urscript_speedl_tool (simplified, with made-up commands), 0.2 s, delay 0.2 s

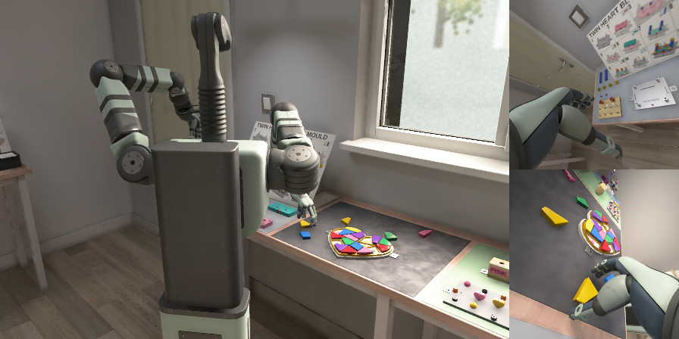R 175 637 1359, 0 100 0, 51 0 -86, 69, tips 13 -2 105, 20 80 106, 5 80 105, -8 34 55. L -234 354 1493, 0 100 0, -16 0 -99, 81, tips 13 10 103, 18 -89 104, 3 -89 105, -11 -90 102. Base. Camera 661, -1 31 95, 100 2 0

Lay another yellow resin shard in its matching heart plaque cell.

right: speedl(in_tool([-0.003, -0.004, 0.007, 0.00, 0.00, 0.00]), a=5)
right: rq_move(134)
right: set_thumb([0.000, 0.030, 0.000])
right: set_index([0.000, -0.037, 0.000])
right: set_middle([0.000, -0.037, 0.000])
right: set_ring([0.000, 0.000, 0.000])
left: speedl(in_tool([0.000, 0.000, 0.000, 0.00, 0.00, 0.00]), a=5)
left: rq_move(0)
left: set_thumb([0.000, 0.000, 0.000])
left: set_index([0.000, 0.000, 0.000])
left: set_middle([0.000, 0.000, 0.000])
left: set_ring([0.000, 0.000, 0.000])
set_base([0.000, 0.000, 0.00])
